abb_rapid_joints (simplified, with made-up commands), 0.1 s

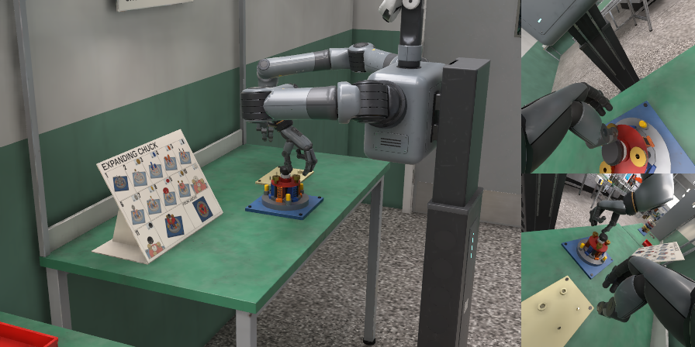R joints 81 58 -84 66 137 -81 -93, 607 -238 173, 0 0 -100, -35 94 0, 28, tips 17 25 123, 26 69 125, 6 70 124, -13 41 66. L joints 80 36 -78 104 117 -83 -92, 401 -27 138, 9 0 -100, 98 16 9, 35, tips 16 -27 122, 26 -78 125, 6 -78 125, -13 -41 67. Torso joints 695. Base. Camera -500 1934 813, 44 -84 -31, -89 -47 0
T_ROB_R: MoveAbsJ [81.2,58.2,-83.6,65.8,136.9,-81.1,-93.4], v10, fine, tool0;
T_ROB_R: g_MoveTo 28.1;
T_ROB_R: Set_thumb [17.3,24.6,123.4];
T_ROB_R: Set_index [25.5,68.8,124.8];
T_ROB_R: Set_middle [5.6,69.5,124.4];
T_ROB_R: Set_ring [-13.1,40.5,66.5];
T_ROB_L: MoveAbsJ [80.0,36.1,-77.8,103.6,117.2,-83.1,-91.8], v10, fine, tool0;
T_ROB_L: g_MoveTo 34.9;
T_ROB_L: Set_thumb [16.3,-26.9,122.5];
T_ROB_L: Set_index [26.4,-78.1,125.0];
T_ROB_L: Set_middle [5.6,-78.4,124.8];
T_ROB_L: Set_ring [-13.1,-40.5,66.7];
Set_torso [695.0];
Set_base [0.0,0.0,0.0];

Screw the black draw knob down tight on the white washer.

T_ROB_R: MoveAbsJ [81.1,58.1,-83.5,65.5,136.9,-81.3,-93.7], v40, fine, tool0;
T_ROB_R: g_MoveTo 28.2;
T_ROB_R: Set_thumb [17.6,24.8,123.2];
T_ROB_R: Set_index [26.0,69.4,124.8];
T_ROB_R: Set_middle [5.6,70.0,124.9];
T_ROB_R: Set_ring [-13.3,40.5,66.6];
T_ROB_L: MoveAbsJ [80.0,33.4,-77.4,97.3,117.3,-85.3,-94.3], v300, fine, tool0;
T_ROB_L: g_MoveTo 42.0;
T_ROB_L: Set_thumb [20.3,-18.9,123.5];
T_ROB_L: Set_index [26.7,-78.1,124.9];
T_ROB_L: Set_ring [-13.3,-40.5,66.8];
Set_base [0.1,0.0,0.2];
